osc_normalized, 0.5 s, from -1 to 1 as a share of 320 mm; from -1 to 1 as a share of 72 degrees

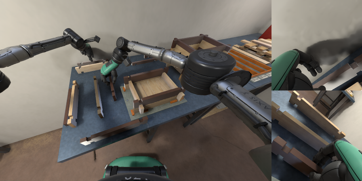R 529 144 41, 0 0 -100, -33 94 0, 9, tips 15 35 124, 23 59 125, 6 58 125, -9 40 61, -20 38 54. L 747 318 71, 13 4 -99, -95 -28 -13, 28, tips 15 -25 124, 24 -68 125, 7 -68 125, -10 -41 66, -21 -39 59. Base. Head 0 41. Camera 147 0 421, 65 0 -76, 0 -100 0

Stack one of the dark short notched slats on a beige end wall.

[-0.021, -0.037, 0.235, 0.000, 0.000, 0.000, 1.00, 0.000, 0.000, 0.000, 0.000, 0.000, 0.000, 0.000, 0.000, 0.000, 0.000, 0.000, 0.000, 0.000, 0.000, 0.000, 0.000, 0.000, 0.000, 0.000, 0.000, 0.000, 0.42, 0.000, 0.000, 0.000, 0.000, 0.000, 0.000, 0.000, 0.000, 0.000, 0.000, 0.000, 0.000, 0.000, 0.000, 0.000, 0.000, 0.000, 0.000, 0.000, 0.000]
